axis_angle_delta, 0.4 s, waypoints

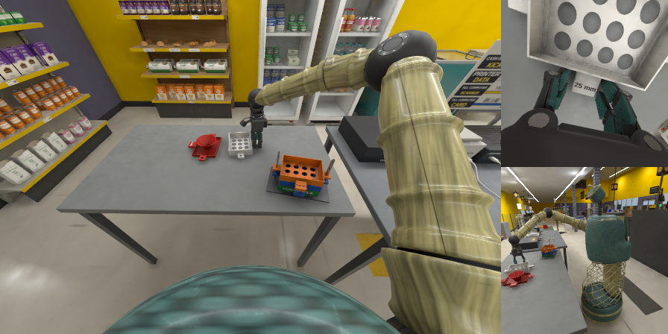R 866 -39 27, -1 0 -100, 100 7 -1, 55. Base. Head -1 45. Camera 132 -1 567, 71 -1 -71, -1 -100 0

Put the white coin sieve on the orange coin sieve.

position: 0.0 0.0 0.0; rotation: 0.04 -0.37 0.93 0.7; gripper: 1.5
base: 0.0 0.0 0.0
head: 0.1 0.0
